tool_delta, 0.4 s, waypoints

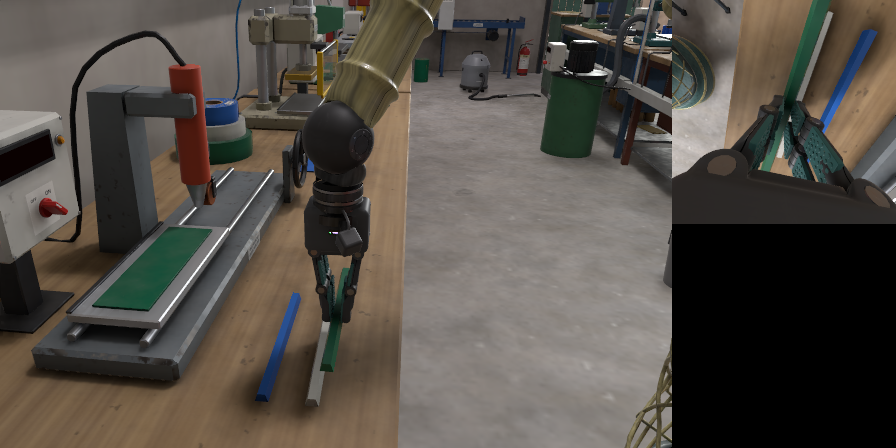R 5 408 652, 1 100 0, -99 1 11, 12. Camera 1327, 0 41 91, 100 -1 0

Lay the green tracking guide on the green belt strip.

R478586459500500500488
